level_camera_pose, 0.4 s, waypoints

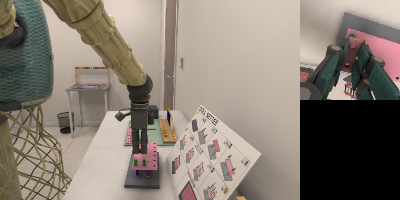R -35 343 645, 0 100 0, 3 0 100, 17. Base. Camera 493, 0 25 97, 100 0 0
R491586411500600500503500600017 B500500500

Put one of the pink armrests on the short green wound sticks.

R491589411499600500503500600000
